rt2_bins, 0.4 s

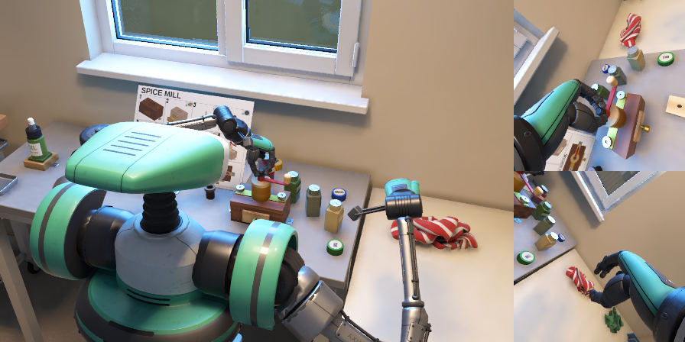R 430 -420 251, 41 -20 -89, 89 29 35, 33, tips 15 23 124, 24 71 125, 6 71 125, -10 40 66, -21 39 60. L 600 -19 172, 0 0 -100, -71 70 0, 14, tips 15 -32 124, 23 -60 126, 6 -62 125, -10 -43 56, -22 -42 51. Base. Camera -641 -399 1064, 79 25 -57, 30 -95 0

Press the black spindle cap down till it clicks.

0 128 128 128 128 128 128 166 128 128 128 128 128 128 128 128 128 128 128 128 128 128 128 128 129 140 128 128 128 200 128 131 128 128 125 128 128 126 128 128 129 130 128 129 130 128 128 128
